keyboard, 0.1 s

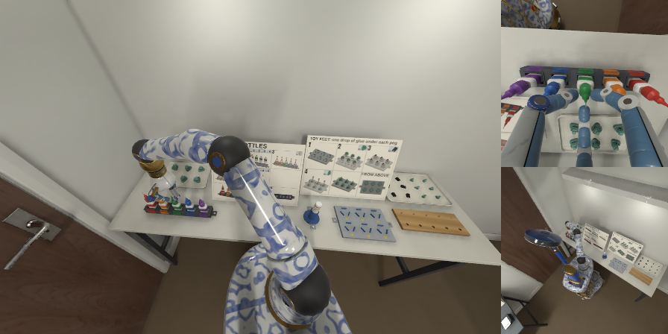R -334 605 396, 0 100 -3, -84 2 54, 21, tips 0 -19 147, 16 9 146, -16 9 146. Base. Camera 1508, 0 73 69, 100 0 0

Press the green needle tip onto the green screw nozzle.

> r14 s1 z16 thumb 0 -3 0 index 3 1 0 middle -3 2 0
